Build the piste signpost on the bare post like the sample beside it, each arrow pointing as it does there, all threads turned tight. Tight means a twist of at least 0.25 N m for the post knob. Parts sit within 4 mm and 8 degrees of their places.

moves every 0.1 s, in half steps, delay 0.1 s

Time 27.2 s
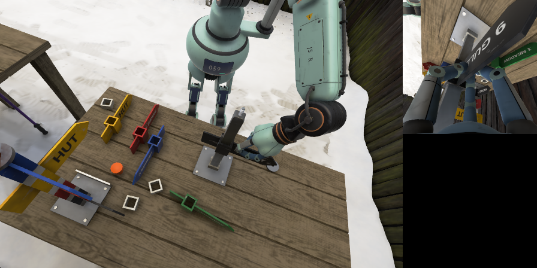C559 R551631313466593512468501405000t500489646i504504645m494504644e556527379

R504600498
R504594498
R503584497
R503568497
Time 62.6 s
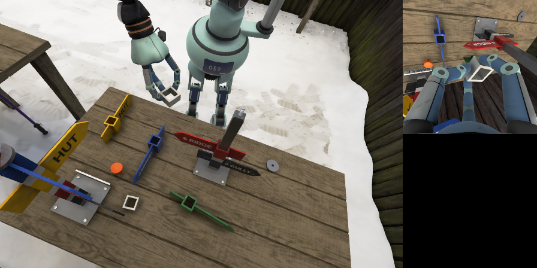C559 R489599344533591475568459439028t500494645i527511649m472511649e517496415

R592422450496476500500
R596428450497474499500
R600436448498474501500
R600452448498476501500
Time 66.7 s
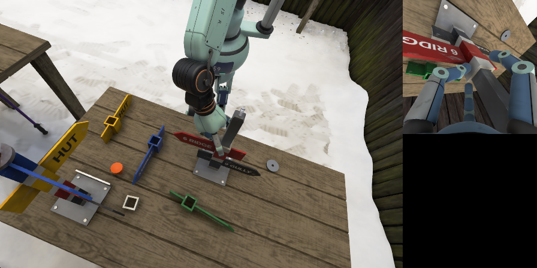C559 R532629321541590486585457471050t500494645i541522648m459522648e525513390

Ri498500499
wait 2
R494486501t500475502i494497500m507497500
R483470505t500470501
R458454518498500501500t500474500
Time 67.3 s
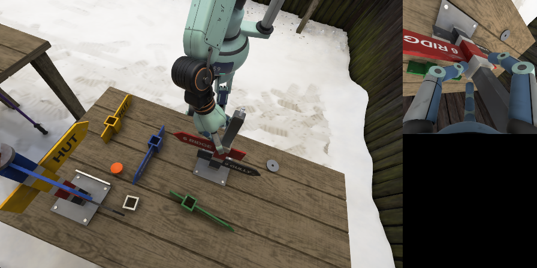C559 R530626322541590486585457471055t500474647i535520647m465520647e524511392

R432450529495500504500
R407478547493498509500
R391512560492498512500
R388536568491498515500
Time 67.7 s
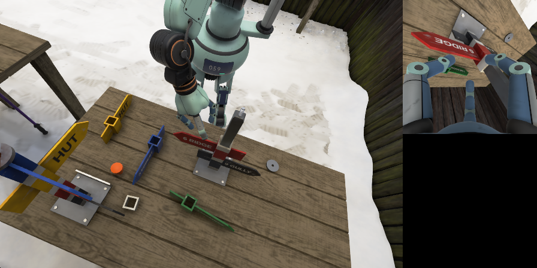C559 R514621329537591483587459473060t500462647i534519647m467519647e521506398

R390542569489498516500
R392542568490500517500
R388542570491502519500
R389542567492502521500
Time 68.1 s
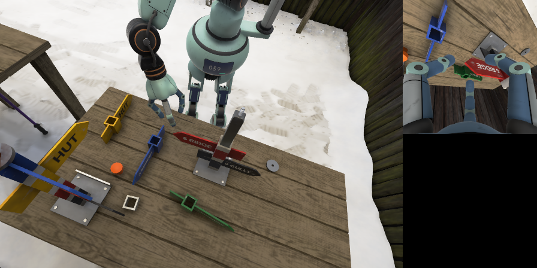C559 R489630344527593475592467477060t500462646i533519647m467519647e511506403

R391542566492502523500
R392542568494500522500
R391544571497500523500
R391540571497502523500
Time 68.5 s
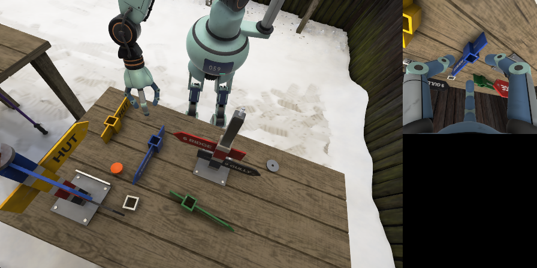C559 R464639358512594469596480478060t500462646i533519647m467519647e499509407

R395536569497502523500
R403538563499502524500
R410542554501504522500
R441540530502502514500
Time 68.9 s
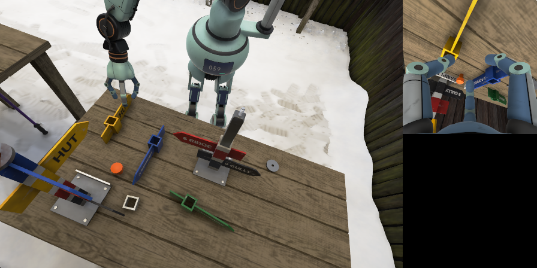C559 R442647373496594467597496477060t500462646i533519647m467519647e487514412

R470538511
R488524498502502504500
hold
hold
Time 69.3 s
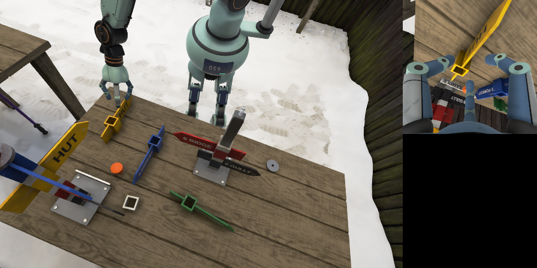C559 R435654375491594468597501476060t500462646i533519647m467519647e481520412

hold
R500506496t500512500i489494499m511493499
R501514493
R500530489502500499500t500505500i495498500m504498499
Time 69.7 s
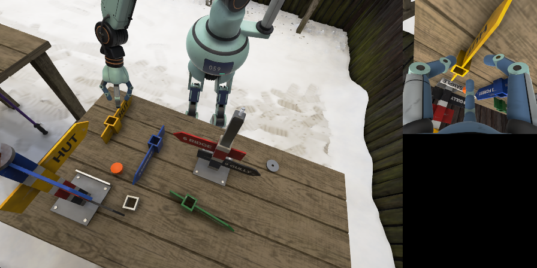C559 R435655375491594468597501476049t500468647i529516647m472516647e481520411

R498542486504500498500t500508497i488494496m512493496
R499550483t500503500i497498500m502499500
R499550483t500509497i490494496m511494496
R499540487499500498500t500499502i502501502m498501502
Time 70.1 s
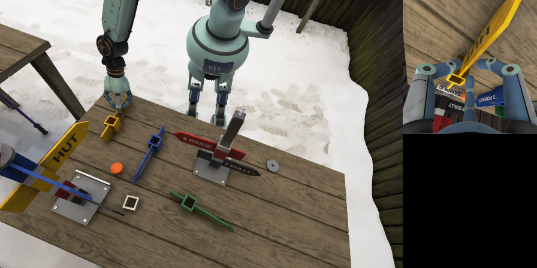C559 R435664372492595470597501476030t500476646i520512645m480511645e478527408

R499526492
R499512498t500496502
hold
hold
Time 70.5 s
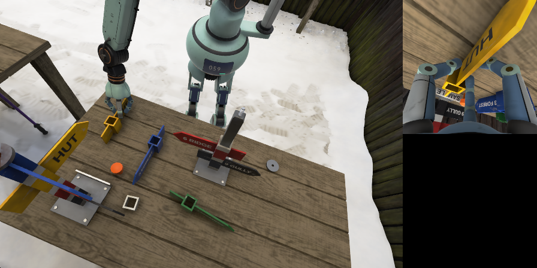C559 R435669370493595470597500476033t500475647i521512647m479512647e476533406

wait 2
Rt500506500i496497500m505497500
hold
Rt500506500i495497500m505497500
Rt500506500i495498500m505497500
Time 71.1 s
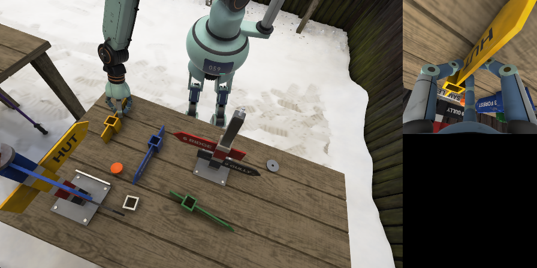C559 R435669370493595470597500476025t500480647i518510647m483510647e476533406

Rt500506500i495498500m505497500
Rt500506500i495497500m505497500
Rt500501500i495497500m505497500
Ri495497500m505497500
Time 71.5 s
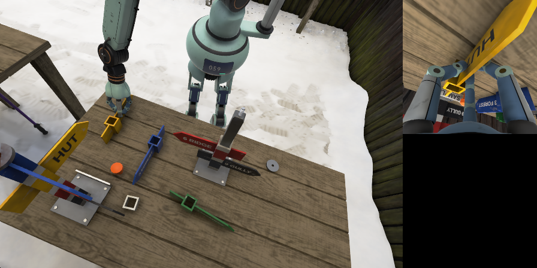C559 R435669370493595470597500476012t500486647i513508647m488507647e476533406

Ri495497499m501499499
Ri495497499
Ri495497499
Rt500507497i494496496m507496496
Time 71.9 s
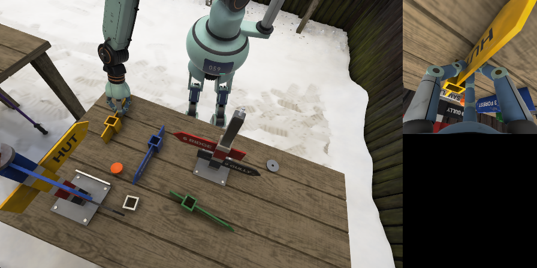C559 R435669370493595470597500476008t500485647i508505647m490506646e476533406

Rt500520489i481488485m522487485
Rt500529481i471482472m533481472
R500496500t500531478i469480467m533480467
R499486498t500530479i468481467m532481468
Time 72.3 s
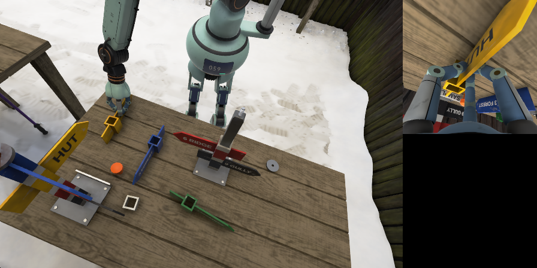C559 R435669370493595470597500476000t500488646i505504645m495504644e476533406

R503470497
R513440490496500502500
R526416480495502504500t500529480
R550408465493504505500
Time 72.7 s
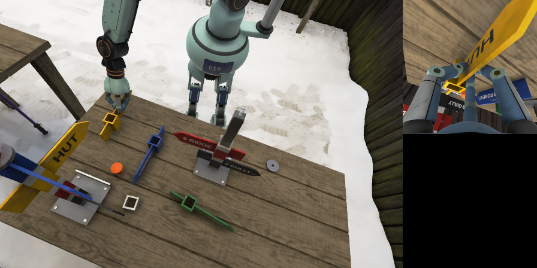C559 R436660368492594468597500476000t500488646i505504645m495504644e480527407

R575410452491506504500
R592418452489510505500
R601426457490510507500
R601432466492510506500
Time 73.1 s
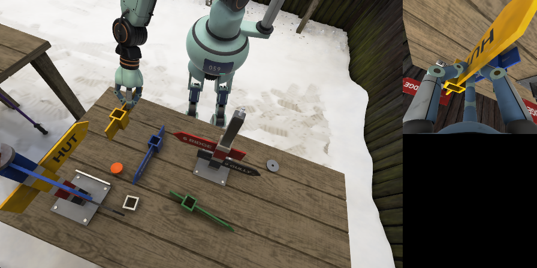C559 R453641359485592463595503470000t500488646i505504645m495504644e496510408

R602432469494510507500
R602432474497512508500
R597432478497512508500
R594428475497510508500
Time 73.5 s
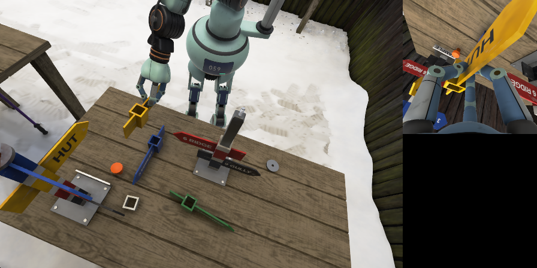C559 R475625353476589461592508461000t500488646i505504645m495504644e517497412

R590424472499508507500
R591418469498508505500
R595414468500506500500
R590414466
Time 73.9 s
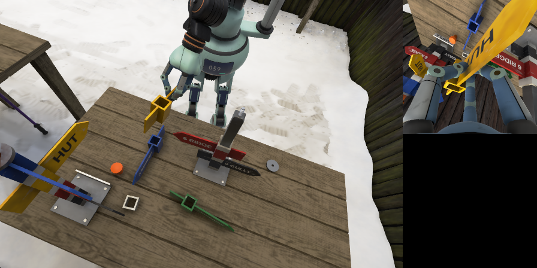C559 R495607347469587462589512455000t500488646i505504645m495504644e533488423

R590410466498500496500
R587406469499500494500
R586402472501498491500
R586404472502494488500
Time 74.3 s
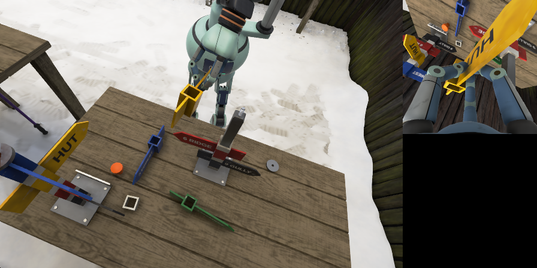C559 R515588341471588463589510455000t500488646i505504645m495504644e540484435

R591408469502490488500
R594424471505488487500
R590444472507488486500
R570468476506490489500
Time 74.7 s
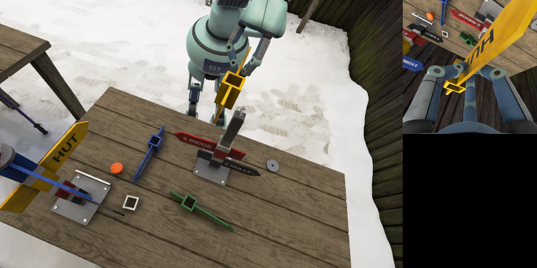C559 R536570336482592464592503461000t500488646i505504645m495504644e542483440

R545486483505492491500
R520496491
R507498495
hold
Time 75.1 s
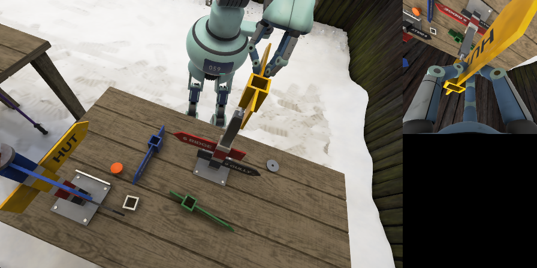C559 R545567333488594467594499466000t500488646i505504645m495504644e542484437

hold
hold
R498500501
R498506501
R500514500
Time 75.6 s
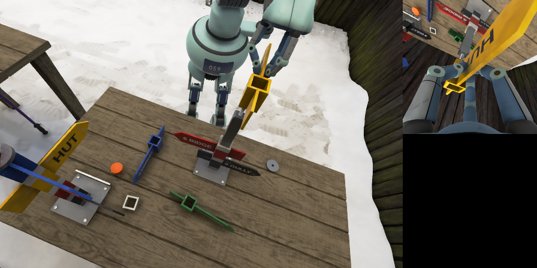C559 R545567333489594467594499466000t500488646i505504645m495504644e542484437

R497530499
R491546499
R491552499498498501500
R496544500
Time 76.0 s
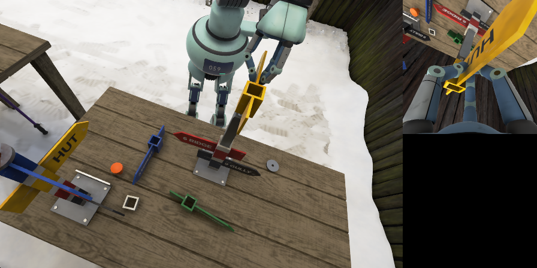C559 R544573333489594467594499466000t500488646i505504645m495504644e542484435

R498536501
R500534500
R502546499
R500566500
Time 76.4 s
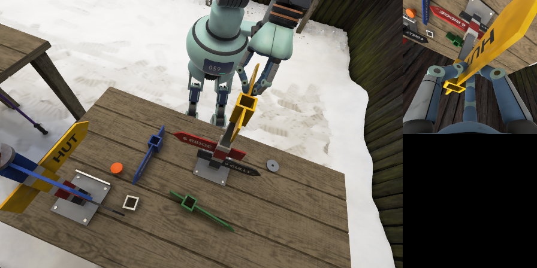C559 R544582333489593466594499466000t500488646i504504645m495504644e543485432

R500582500
R502594499
R502594499
R500588500
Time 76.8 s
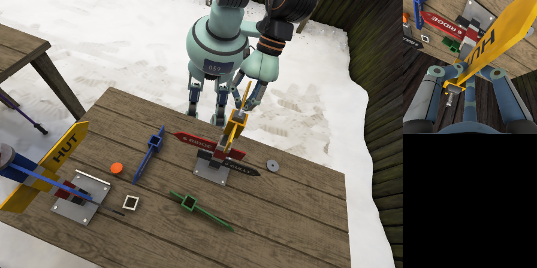C559 R544600333488593466594499466000t500488646i504504645m495504644e544488423

R500570500
R501548502
R501526502
hold
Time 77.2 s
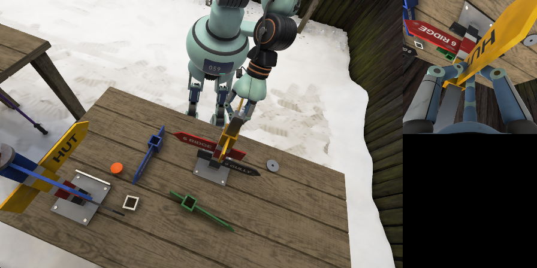C559 R544615333488593466594499466000t500488646i504504645m495504644e545493413

hold
hold
R502502499t500497497i499498496m501498497
Rt500490497i509504500m490505501
Rt500490496i509505500
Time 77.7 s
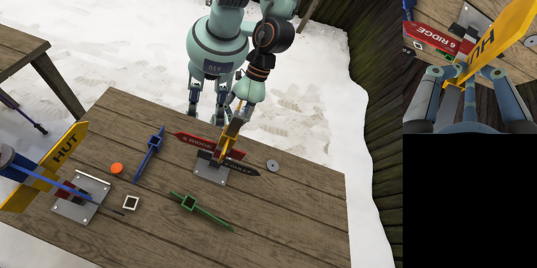C559 R544617333488593466594499466003t500485645i506503644m494504644e545493412

Rt500489496i512507502m488507502
Rt500491502i513507503m487508502
Rt500496504i511506502
Rt500500505
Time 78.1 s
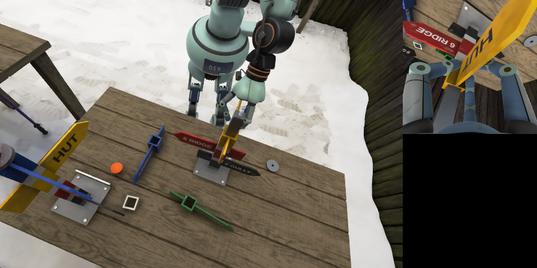C559 R544617333488593466594499466033t500472643i519511646m480512646e545494412

hold
hold
hold
hold
R502490504t500487500i510506500m490505500
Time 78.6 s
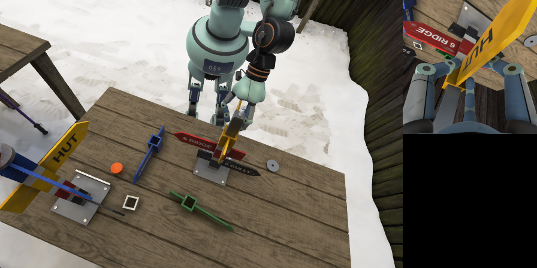C559 R544617333489593466594499466039t500474646i524514646m476514646e545493412

R503480507t500482500i514508500m486508500
R506470513500502500500
R503462516500506500500i507504500
R496452526498520496500
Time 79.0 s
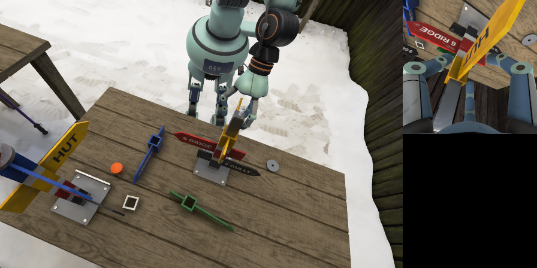C559 R545612335488593466594499465069t500457647i536521647m463521646e545492416

R486446534499534492500
R477456534498546490500
R470470530497556488500
R467484525495558489500
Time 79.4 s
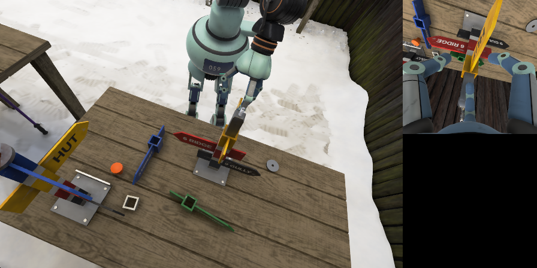C559 R541602342484593468580493440072t500456646i538522647m462522646e543487427

R467486519493560490500
R464488513493560490500
R463488509492560491500
R461488501492560491500
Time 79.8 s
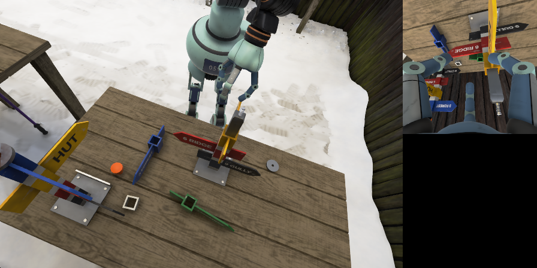C559 R532598346477593472539483410072t500456646i538522647m462522646e542485431

R458486494490562491500
R455484487490560491500
R452482479490560491500
R448482470488562492500
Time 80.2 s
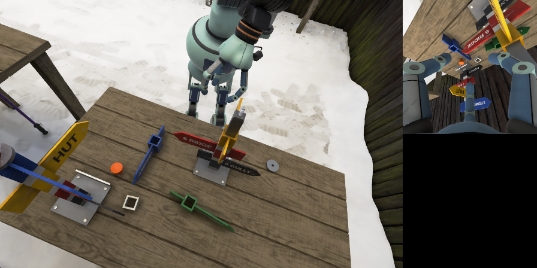C559 R524595344473593476499475403072t500456646i538522647m462522646e541486430

R443482459488562492500
R440484452488562492500
R441488449486562493500
R442498446487560495500
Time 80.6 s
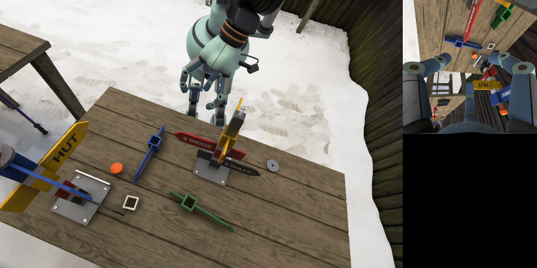C559 R511592335469593482453469417072t500456646i538522647m462522646e539489422

R446508445489560496500
R456524447491558499500
R467538449491558504500
R478548453491554508500
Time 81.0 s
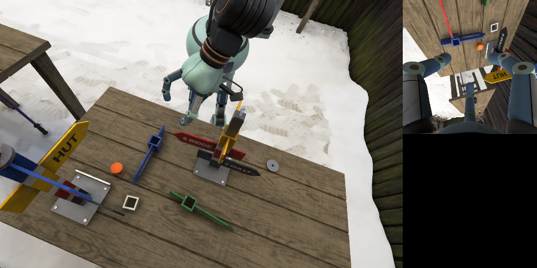C559 R500595323465593491421465449072t500456646i538522647m462522646e535496408

R484556457492552512500
R490564456491550515500
R494568457490548517500
R494566461490544517500
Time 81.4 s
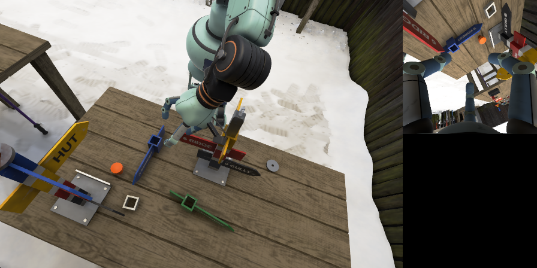C559 R497609312453588503412454490072t500456646i538522647m462522646e535514387

R496562465490540517500
R495546474491530515500
R495532483494520511500
R499514492496510506500
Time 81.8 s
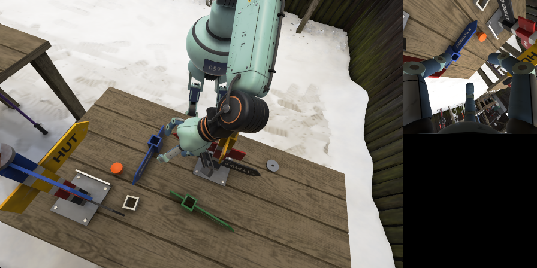C559 R495619307446584510417445512072t500456646i538522647m462522646e536526379

hold
hold
hold
B501499500
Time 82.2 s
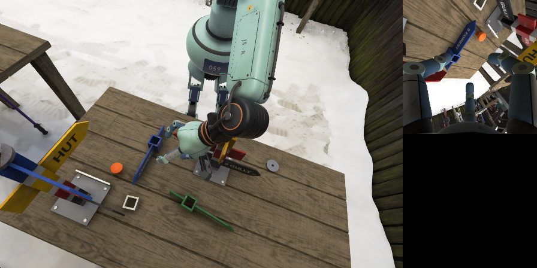C559 R495620306445583510419444515072t500456646i538522647m462522646e536529377

B508496500
B521492500
B535487500
B546482499
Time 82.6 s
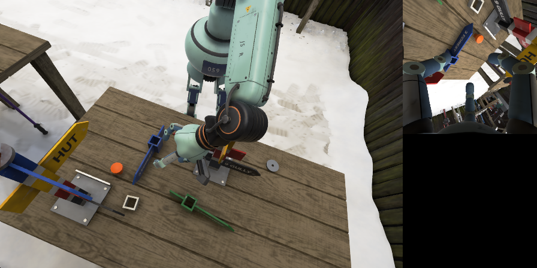C559 R493620301445583510419444515072t500456646i538522647m462522646e534528373

B552480499
B551480499
R501500502 B544482500
B532487500
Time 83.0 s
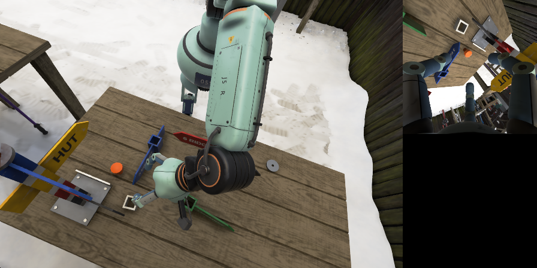C559 R484621278445583510419444515072t500456646i538522647m462522646e525528352

B519493500
hold
hold
hold
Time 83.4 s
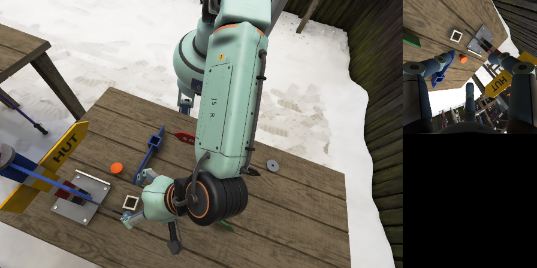C559 R481621271445583510419444515072t500456646i538522647m462522646e522529342

hold
hold
hold
hold
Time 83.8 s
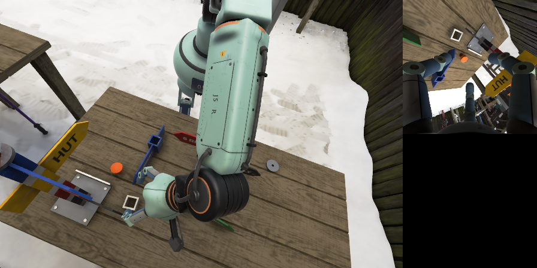C559 R481620272445583510419444515072t500456646i538522647m462522646e522528343

R498514501
R498536501
R498566501
R499594503500502500500
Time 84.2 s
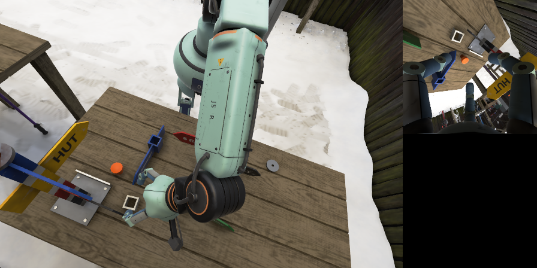C559 R481626272445583510419444515072t500456646i538522647m462522646e522530342

R496618502
R494628502
R499628507
R504614509
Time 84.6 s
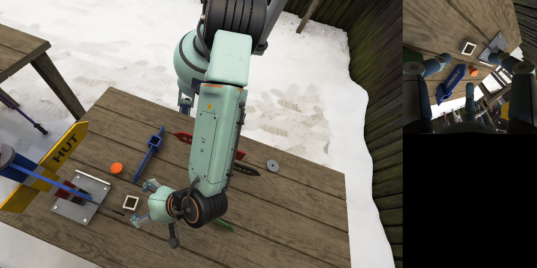C559 R480651273445583511419444516072t500456646i538522647m462522646e521544335

R509582511
R512550508499498498500
R509524505
hold
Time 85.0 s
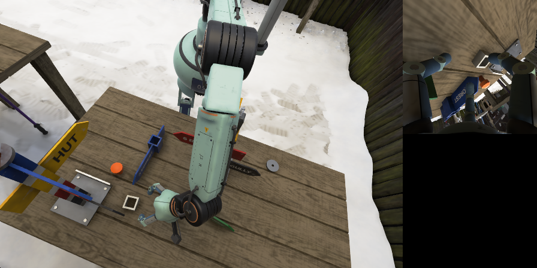C559 R482668275445583511419444516072t500456646i538522647m462522646e521557332

hold
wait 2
Rt500519500m499500500
Rt500513504
Rt500513503
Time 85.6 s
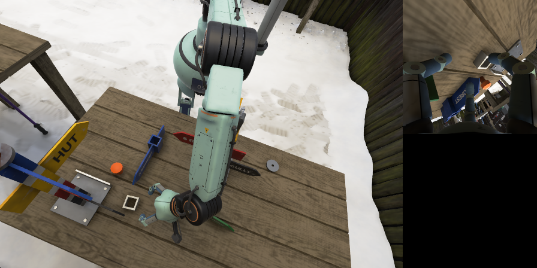C559 R482668275445583511418444516070t500460647i538522647m462522646e521557332

Rt500516500
Rt500521497
Rt500521495
hold
